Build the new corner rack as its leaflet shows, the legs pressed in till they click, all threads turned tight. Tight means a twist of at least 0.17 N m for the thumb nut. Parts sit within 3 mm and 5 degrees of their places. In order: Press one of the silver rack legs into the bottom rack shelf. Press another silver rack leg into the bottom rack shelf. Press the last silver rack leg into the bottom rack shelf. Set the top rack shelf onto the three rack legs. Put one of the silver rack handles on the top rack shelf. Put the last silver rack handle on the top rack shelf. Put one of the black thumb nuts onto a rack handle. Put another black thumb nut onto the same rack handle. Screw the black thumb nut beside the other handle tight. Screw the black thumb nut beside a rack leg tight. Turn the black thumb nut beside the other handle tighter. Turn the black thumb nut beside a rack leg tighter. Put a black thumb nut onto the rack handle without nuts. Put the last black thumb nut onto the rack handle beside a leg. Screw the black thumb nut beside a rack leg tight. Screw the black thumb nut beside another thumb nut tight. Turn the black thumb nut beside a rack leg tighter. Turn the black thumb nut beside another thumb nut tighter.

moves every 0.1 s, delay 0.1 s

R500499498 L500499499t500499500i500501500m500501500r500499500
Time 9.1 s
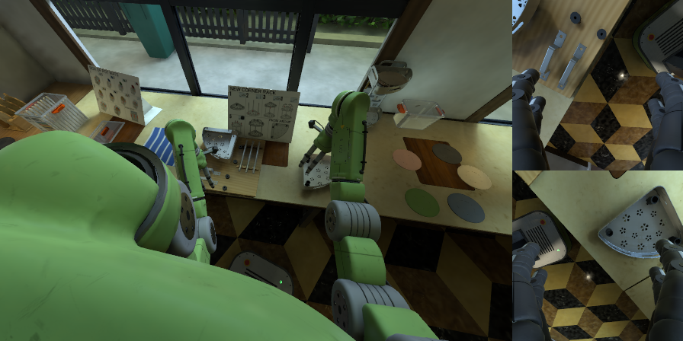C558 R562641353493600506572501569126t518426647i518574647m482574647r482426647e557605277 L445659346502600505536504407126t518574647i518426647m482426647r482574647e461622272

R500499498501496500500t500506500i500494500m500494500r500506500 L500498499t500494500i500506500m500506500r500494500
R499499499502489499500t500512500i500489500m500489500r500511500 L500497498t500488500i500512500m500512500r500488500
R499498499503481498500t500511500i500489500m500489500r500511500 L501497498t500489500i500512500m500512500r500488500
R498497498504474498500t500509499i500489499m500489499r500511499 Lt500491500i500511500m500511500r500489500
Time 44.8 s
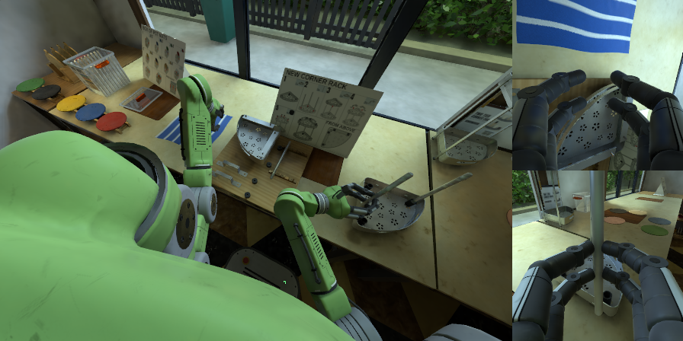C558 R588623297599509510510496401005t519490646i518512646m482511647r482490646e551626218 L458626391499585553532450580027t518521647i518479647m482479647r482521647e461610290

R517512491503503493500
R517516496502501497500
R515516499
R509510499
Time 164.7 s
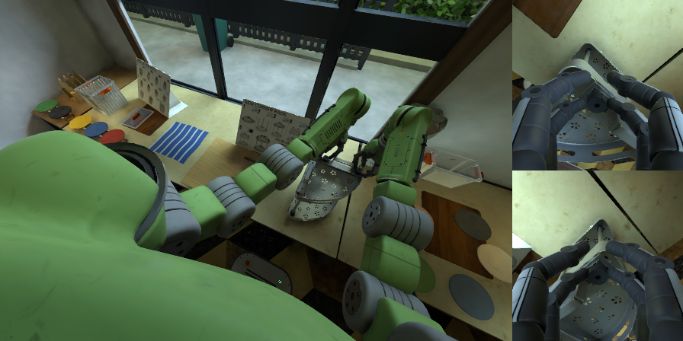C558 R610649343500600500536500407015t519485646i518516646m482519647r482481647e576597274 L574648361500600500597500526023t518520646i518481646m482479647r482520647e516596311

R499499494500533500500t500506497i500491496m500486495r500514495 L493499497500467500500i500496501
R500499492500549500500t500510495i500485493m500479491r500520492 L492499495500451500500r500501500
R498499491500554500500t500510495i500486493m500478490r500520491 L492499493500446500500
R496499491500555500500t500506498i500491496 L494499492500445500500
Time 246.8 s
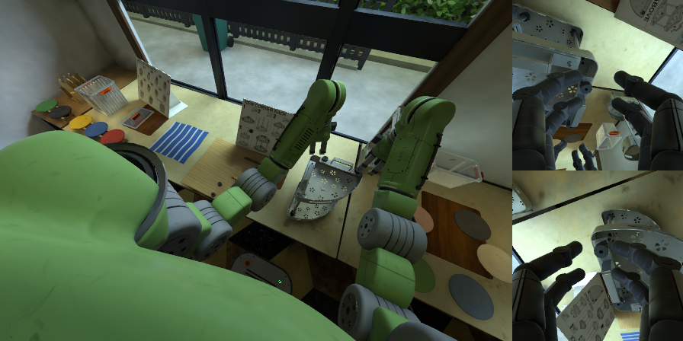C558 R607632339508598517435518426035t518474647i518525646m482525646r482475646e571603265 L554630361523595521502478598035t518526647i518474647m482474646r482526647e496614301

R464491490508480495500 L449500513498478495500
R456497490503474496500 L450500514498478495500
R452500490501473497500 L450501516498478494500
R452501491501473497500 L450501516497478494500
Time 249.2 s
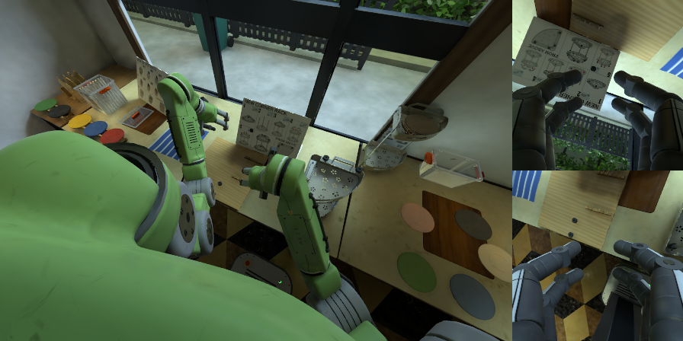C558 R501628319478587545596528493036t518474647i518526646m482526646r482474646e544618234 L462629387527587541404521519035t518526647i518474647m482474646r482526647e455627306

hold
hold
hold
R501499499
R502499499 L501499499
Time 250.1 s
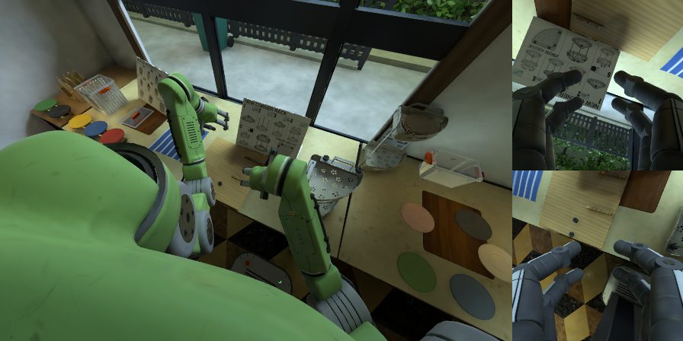C558 R502628319478587545596528493036t518474647i518526646m482526646r482474646e544618234 L462628387527587542404521519035t518526647i518474647m482474646r482526647e455627306

hold
L500499499 B500505500
B500514500
B500523500
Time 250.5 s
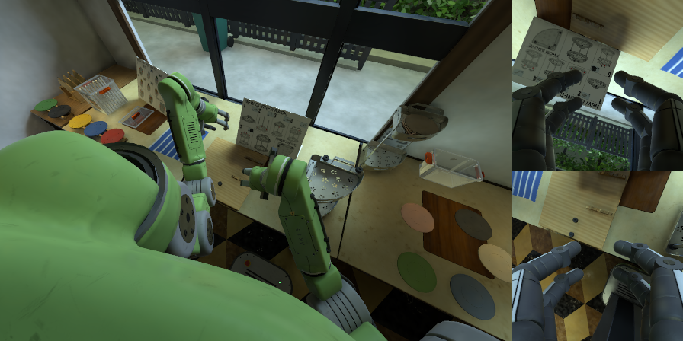C558 R501628319477587545596529493036t518474647i518526646m482526646r482474646e542618235 L462628387527587542404521519035t518526647i518474647m482474646r482526647e453627307

B501532500
B501540500
B500547500
B500551500
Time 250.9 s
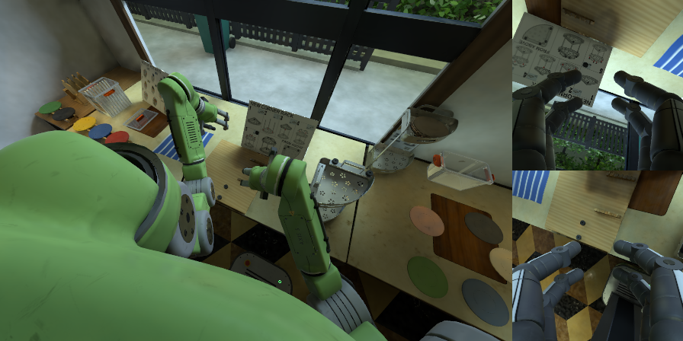C558 R501628319477587545596529493036t518474647i518526646m482526646r482474646e540618236 L462628387527587542404521519035t518526647i518474647m482474646r482526647e451627308

B501554500
B501555500
B501554500
B500551500
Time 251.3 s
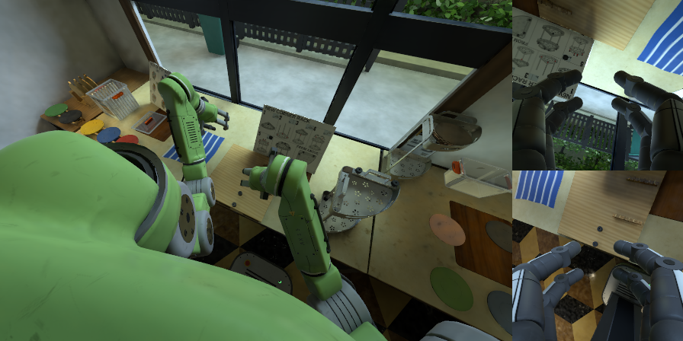C558 R502629319478587545596528493036t518474647i518526646m482526646r482474646e542618235 L462628387527587542404521519035t518526647i518474647m482474646r482526647e453627307

B500547500
B500541500
B501534500
B501526500
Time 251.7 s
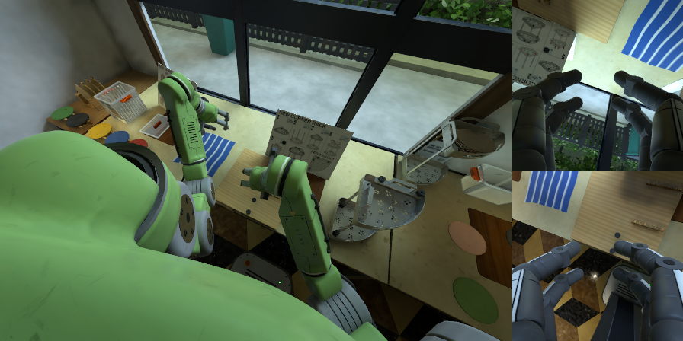C558 R502629318478587544596528493036t518474647i518526646m482526646r482474646e544618234 L463629387527587541404521519035t518526647i518474647m482474646r482526647e455627306

B500516500
hold
hold
hold
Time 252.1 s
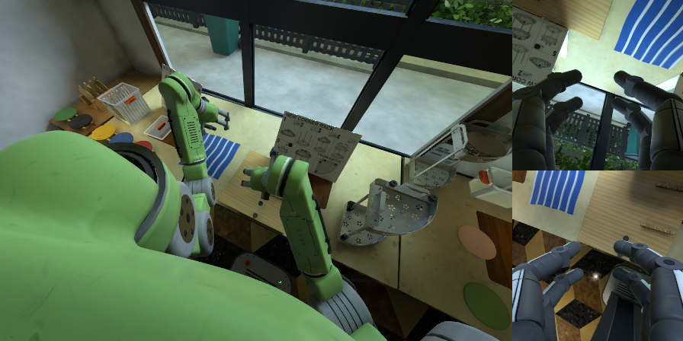C558 R503629318478587544596528493036t518474647i518526646m482526646r482474646e546618233 L463629386527587541404521519035t518526647i518474647m482474646r482526647e457627305

R501499498
hold
hold
hold
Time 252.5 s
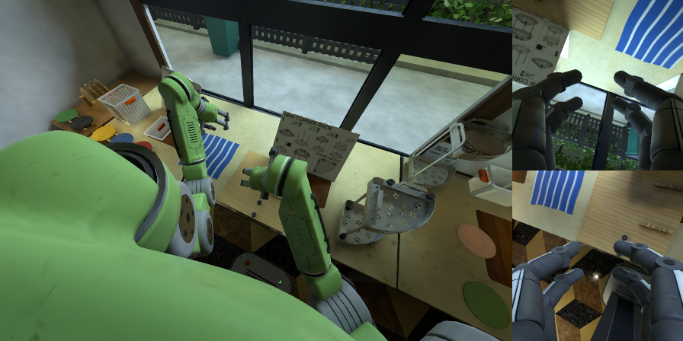C558 R502628319478587545596528493036t518474647i518526646m482526646r482474646e543618235 L462628387527587542404521519035t518526647i518474647m482474646r482526647e454627306

hold
hold
hold
R500509499499500499500
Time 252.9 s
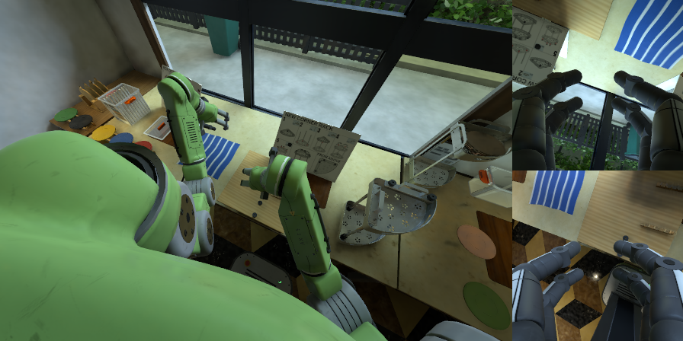C558 R502628319478587545596528493036t518474647i518526646m482526646r482474646e544618234 L462628387527587541404521519035t518526647i518474647m482474646r482526647e455627306

R498521502497500498500
R497532505494500497500
R497539505493500497500
R497544504493500497500
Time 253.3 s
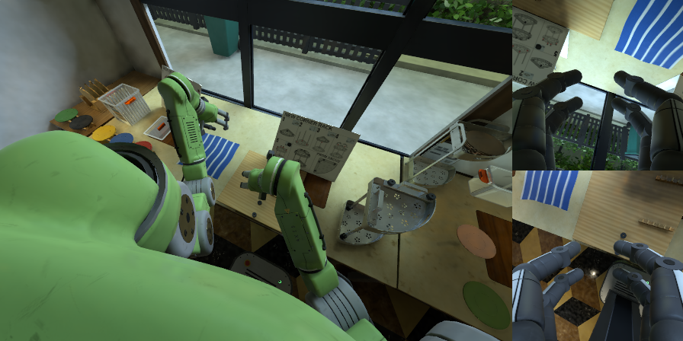C558 R501639320481590539597524491036t518474647i518526646m482526646r482474646e543621236 L462628387527587542404521519035t518526647i518474647m482474646r482526647e455627306

R498547503493500496500
R499548501493500496500
R500548500492500496500
R500547500492500497500
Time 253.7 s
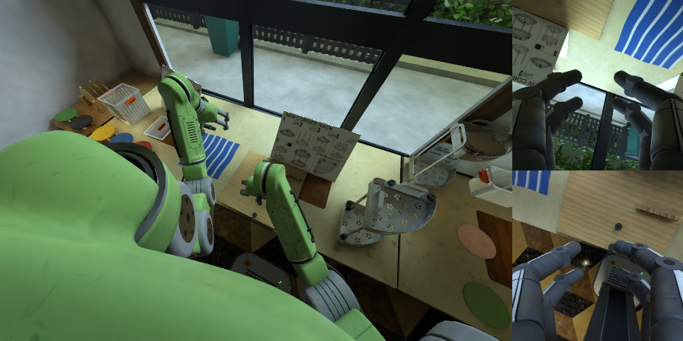C558 R500660322486595528598517489036t518474647i518526646m482526646r482474646e541625239 L462628387527587542404521519035t518526647i518474647m482474646r482526647e455627306

R499547501493500497500
R499548501493500496500
R500548500493500496500
R500548500493500496500
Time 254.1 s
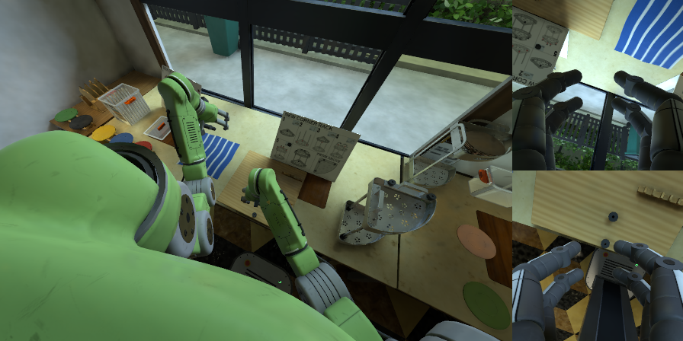C558 R500681322492598516599510487036t518474647i518526646m482526646r482474646e539628244 L462628387527587542404521519035t518526647i518474647m482474646r482526647e455627306

R500547500493500496500
R499544500493500497500
R500539500494500498500
R500531500496500498500
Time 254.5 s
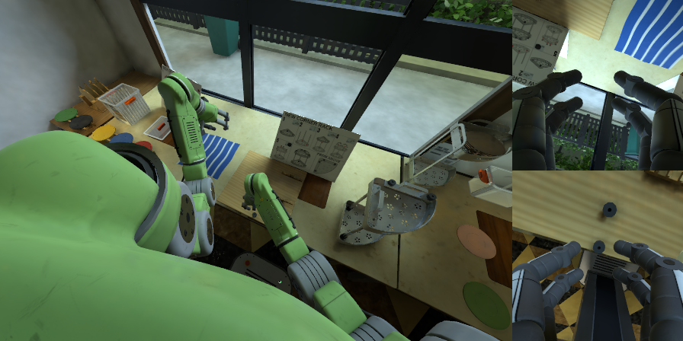C558 R500702322498600504599503486036t518474647i518526646m482526646r482474646e535629252 L462628387527587542404521519035t518526647i518474647m482474646r482526647e455627306

R500521500497500498500
R500510499
hold
hold
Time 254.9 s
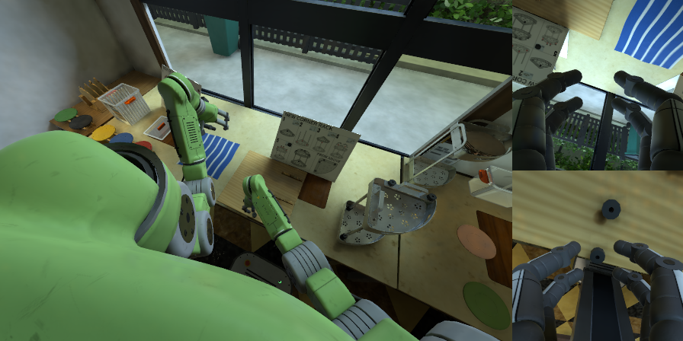C558 R500710322500600499599500486036t518474647i518526646m482526646r482474646e534629255 L462629387527587541404521519035t518526647i518474647m482474646r482526647e455627305

hold
hold
hold
R499500500
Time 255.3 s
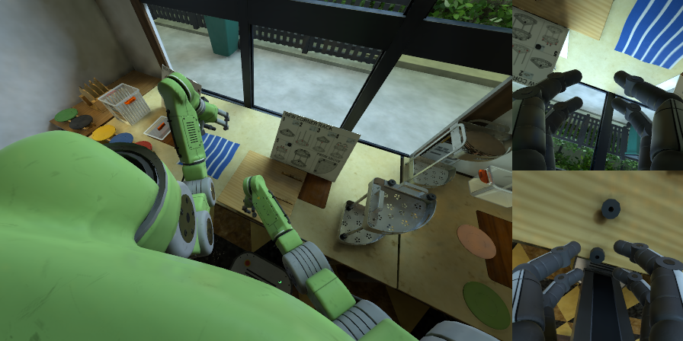C558 R500710323500600500599500486036t518474647i518526646m482526646r482474646e533630255 L462628387527587542404521519035t518526647i518474647m482474646r482526647e455627306

hold
R500499499
hold
hold
R501507499
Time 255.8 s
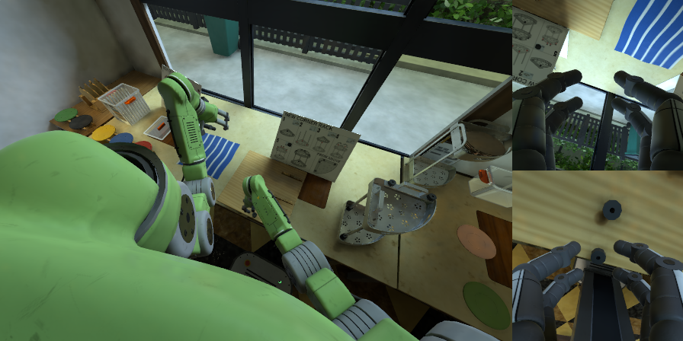C558 R499710323500600500599500486036t518474647i518526646m482526646r482474646e533629255 L462628387527587542404521519035t518526647i518474647m482474646r482526647e455627306

R501515499
R501518499
R500516500
R501515499
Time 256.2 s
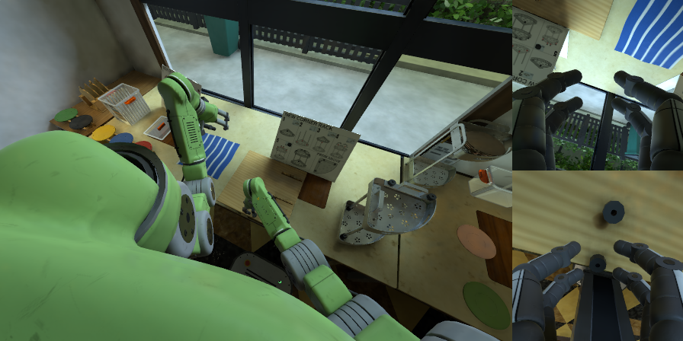C558 R500717323500600500599500486036t518474647i518526646m482526646r482474646e532630257 L462628387527587541404521519035t518526647i518474647m482474646r482526647e455627306

R500513499t500503500i500497500m500498500r500502500
R501508498t500505500i500495500m500495500r500504500
R501503498501499500500t500505500
Rt500505500i500495500m500495500r500504500
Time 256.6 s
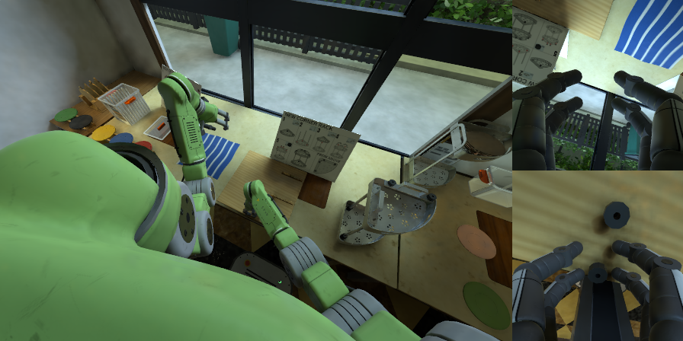C558 R500721323500600500599500486028t518478647i518522646m482523646r482477646e532631258 L462628387527587542404521519035t518526647i518474647m482474646r482526647e455627306

R500500499500501501500t500504500i500495500m500495500r500504500
Rr500504500
R500499499500500500500t500503499i500497499m500497499r500503499
Rt500509497i500488496m500488496r500512496
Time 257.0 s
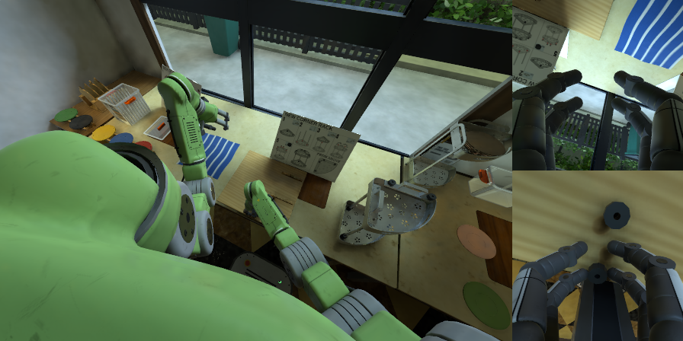C558 R500721323500600500599500486020t518482646i518518646m482519646r482480646e532631258 L462628387527587542404521519035t518526647i518474647m482474646r482526647e455627306

Rt500514494i500481492m500481492r500519492
Rr500518493
Rt500493503i500508503m500501501r500500501
hold
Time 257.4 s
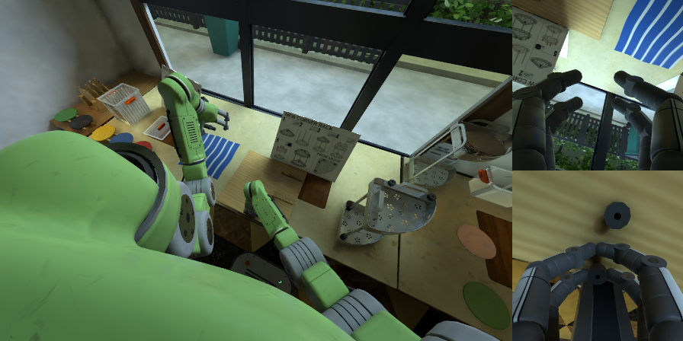C558 R500721323500600500599500486000t518491643i518506642m482517646r482482646e532631258 L462628387527587542404521519035t518526647i518474647m482474646r482526647e455627306

R501490499i500512505r500501502
R501479499m500500501
R503470499501503501500
R506466500502508501500m500499500
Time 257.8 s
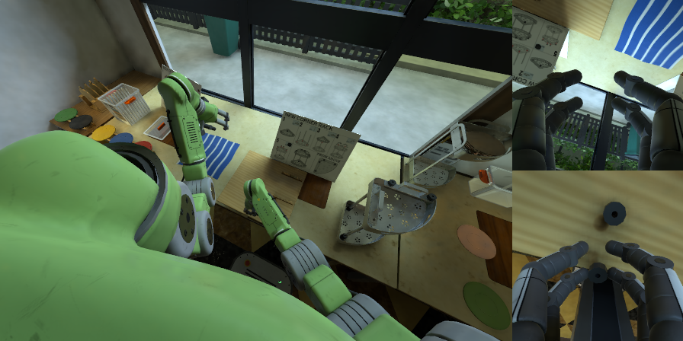C558 R500713323499600501599501484018t518483647i518517647m482520648r482481648e534631255 L462629387527587541404521519035t518526647i518474647m482474646r482526647e455627306

R512461502503515503500m500498499r500502499
R517456504504522505500m500497499r500502499
R520453505505526505500
R521451506505528506500m500497499r500502499
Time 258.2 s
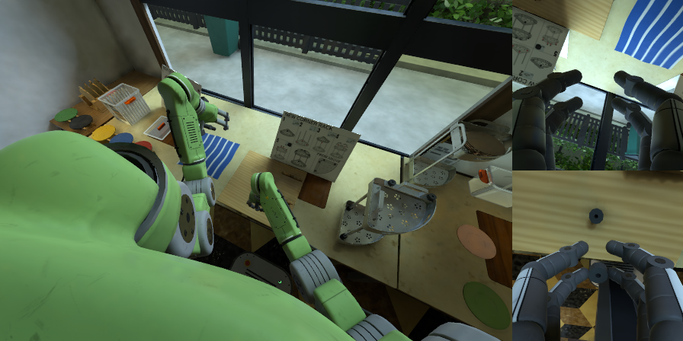C558 R506695325494599509590509457019t518483647i518517647m482519647r482482647e539630248 L462628387527587541404521519035t518526647i518474647m482474646r482526647e455627306

R522451506504528507500
R521451506504527507500r500503499
R521451506504527507500m500497499 L505502492499500501500
R521451506503527508500m500496499r500503499 L511506485498500501500
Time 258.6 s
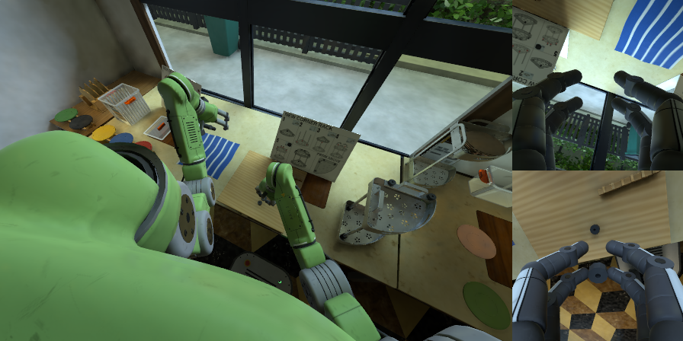C558 R515674328489597519564522426019t518483647i518517647m482519647r482482647e544628244 L463629386527587541404521519035t518526647i518474647m482474646r482526647e456627305

R524453506503527510500e503496502 L519511482497500502500e511501482
R525455506503527510500r500503498 L523514484496500503500
R529459508502527511500 L528517491495500504500
R533465510502526512500 L531518498495500504500
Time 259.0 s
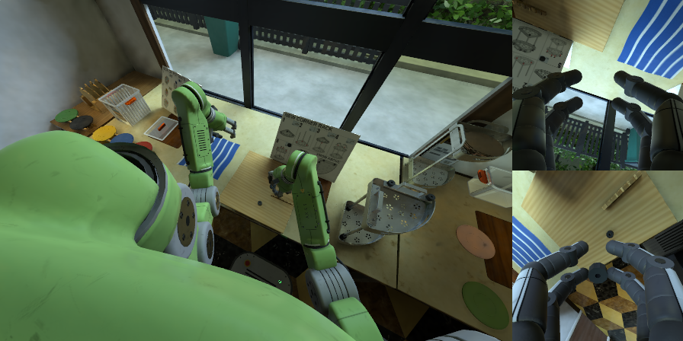C558 R526655332483594529525533409019t518483647i518517647m482519647r482482646e547628244 L472636381523590536403518517035t518526647i518474647m482474646r482526647e461629300

R538471513502525512500m500496498r500504499 L533519499495500503500
R542476514501525513500 L535521495494500503500
R545480515501525513500 L535523486494500503500
R547482514501525514500m500496499 L535524478495500503500
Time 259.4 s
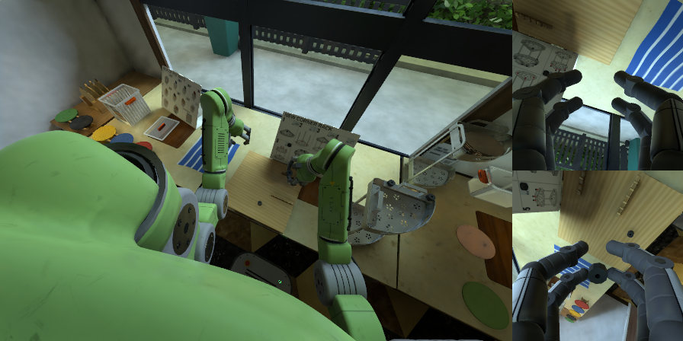C558 R543644339478590539483536408019t518483647i518517647m482518646r482481646e552627247 L487646378518594528402514516035t518526647i518474647m482474646r482526647e467631298

R548483514501524515500 L532527475495500503500
R549483514501524515500 L530531476495501503500
R549483515501523516500 L527535476495501503500
R547484515500522516500m500495499r500505499 L523537474495500503500
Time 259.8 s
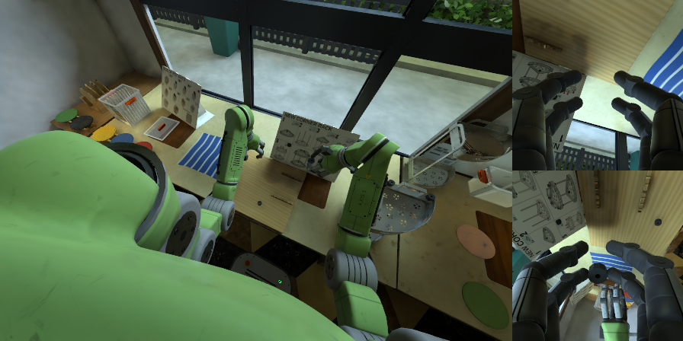C558 R564637346473583548444527422019t518483647i518517647m482518646r482482646e561625254 L499660368513597521402510515035t518526647i518474647m482474646r482526647e470637291

R542486514500520515500 L517537474495500503500
R535488511500517513500e521506517 L511534476495500503500e498506482
R530489509500515511500 L508534476496500502500e497504482
R525490508500512509500 L507539473496500502500
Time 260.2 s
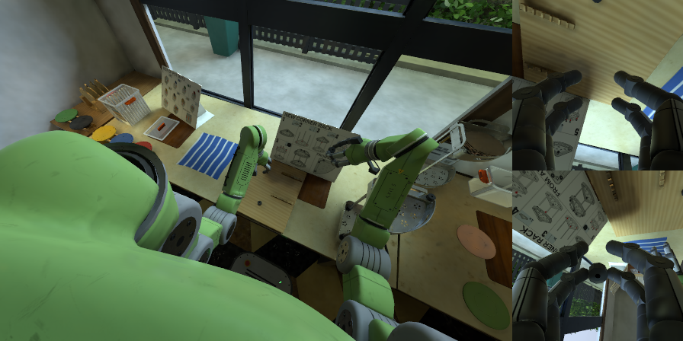C558 R580631352470578555421513440019t518483647i518517647m482518647r482482647e570625260 L505675357508599514401506515035t518526647i518474647m482474646r482526647e470639282

R520492505500510507500 L506544469495500503500
R511495502 L503547465495500503500
Re504509506 L499547461495500503500
L495543459495500503500
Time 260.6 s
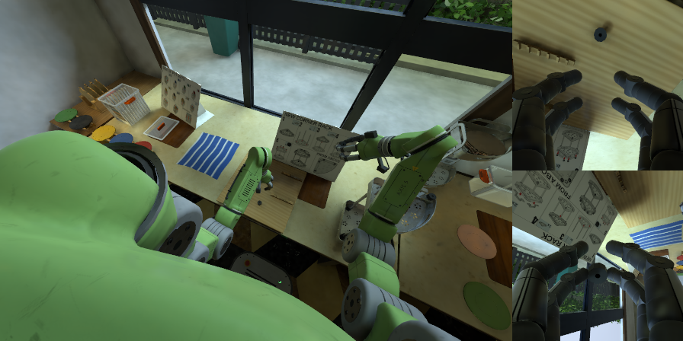C558 R585628354470576558416507447019t518483647i518517647m482518647r482482647e574627263 L506695342503600506401502514035t518526647i518474647m482474646r482526647e466643272

Rr500506499e503507505 L493539461495500502500e493502487
L496530473497500501500
Rm500494498 L500521486498500501500
L501510495
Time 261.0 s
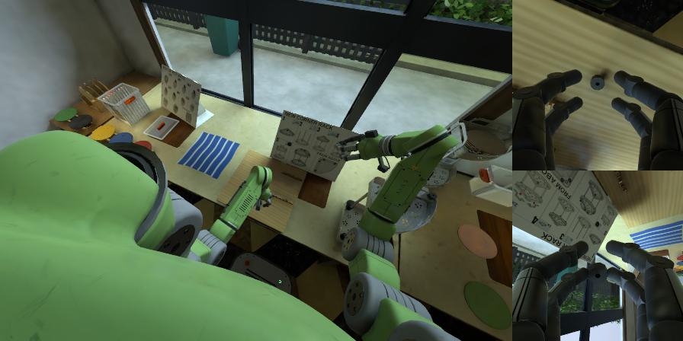C558 R585627354470576558416508447019t518483647i518517647m482518647r482482647e575628265 L505708331500600500401500514035t518526647i518474647m482474646r482526647e463644266

Rr500506498
hold
hold
hold
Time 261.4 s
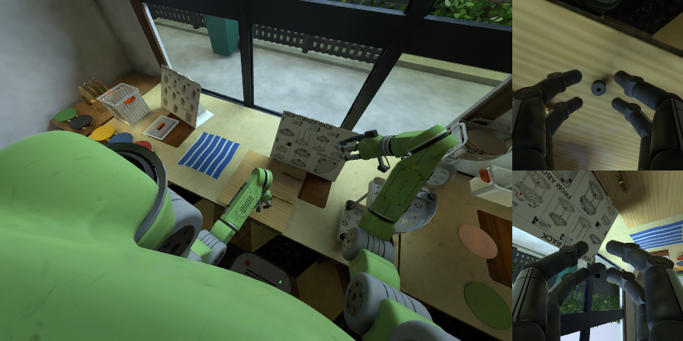C558 R585628354470576558416508447019t518483647i518517647m482518647r482482647e575628264 L505708330500600500401500514035t518526647i518474647m482474646r482526647e462644266

Rr500506497
R499499499 L499500500
hold
R499499499 L499500500
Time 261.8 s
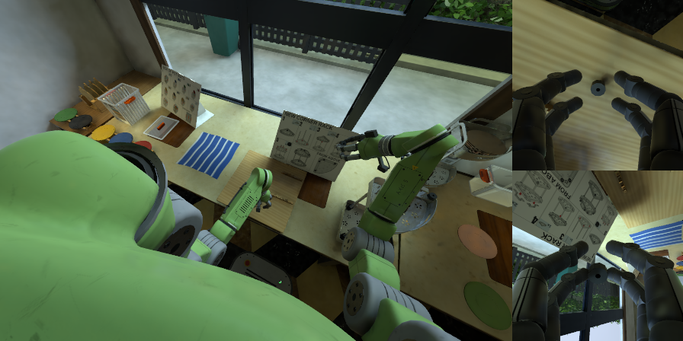C558 R585628354470576558416508447019t518483647i518517647m482518647r482482646e575628265 L505708330500600500401500514035t518526647i518474647m482474646r482526647e462644266

hold
hold
L499501499
Rm500493498 L499507500
L500514500
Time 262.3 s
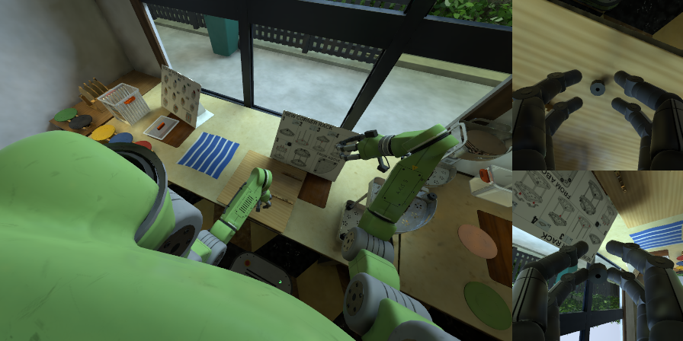C558 R585627354470576558416508447019t518483647i518517647m482518647r482482646e575628265 L505709331500600500401500514035t518526647i518474647m482474646r482526647e463644266

Rr500506499 L500517501
L500516501
L499516500
L499514499t500497500i500503500m500502500r500497500
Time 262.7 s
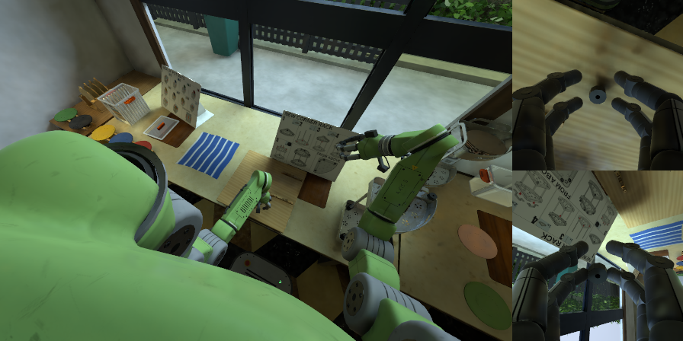C558 R585628354470576558416508447019t518483647i518517647m482518647r482482647e575628265 L505717331500600500401500514035t518526647i518474647m482474646r482526647e463645267

L499508499t500495500i500505500m500505500r500495500
L499503499r500495500
Lt500495500i500505500m500505500r500495500
Rr500507498 Lt500496500i500504500m500505500r500496500
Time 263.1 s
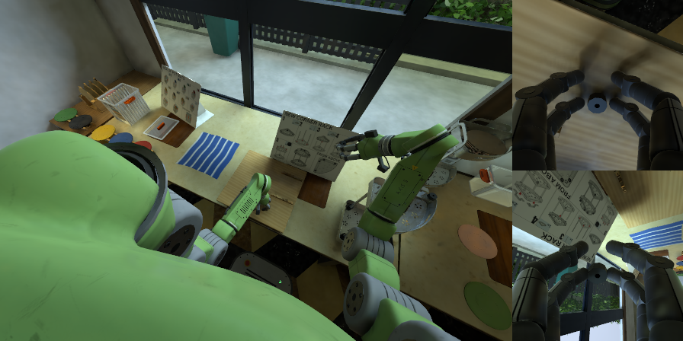C558 R585627354470576558416508447019t518483647i518517647m482518647r482482647e575628265 L505720331500600500401500514027t518521646i518479646m482478646r482522647e463645267

Lt500496499i500505499m500505499r500494499
Lt500488496i500517494m500517494r500482494
Lt500482492i500526488m500526488r500473487
Lt500503501i500497501m500501500r500500501
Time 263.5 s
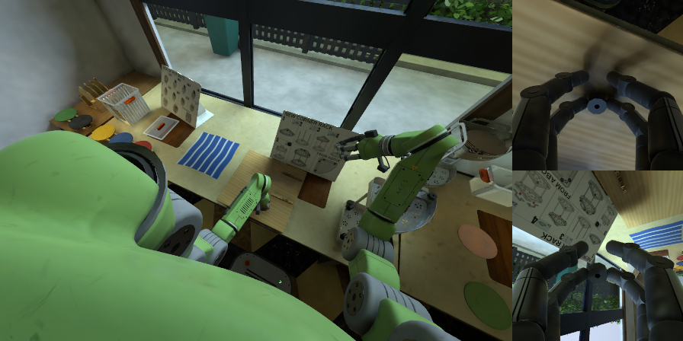C558 R585627354470576558416508447019t518483647i518517647m482518647r482482647e575628265 L505720331500600500401500514007t518512644i518489644m482482646r482517646e463645267

R498499500 L500498499m500500501r500501501
R490500503r500507497 L500488499
R481500507 L500477500
R479499509 L502469507502500500500i500498501m500502500
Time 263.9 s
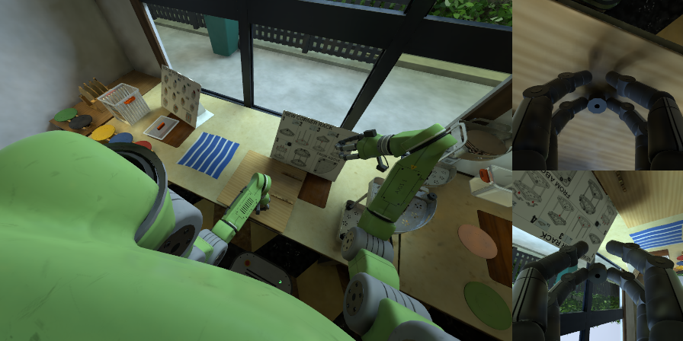C558 R582628355470576558416507447019t518483647i518517647m482518647r482482647e573628265 L505717331500600500401500514018t518518646i518484646m482481647r482519647e463644266

R481498508 L503464513503499500500r500499499
R489499505r500507498 L501458517505498500500
R496500501 L498452519507497501500m500503499
L497449519508497501500
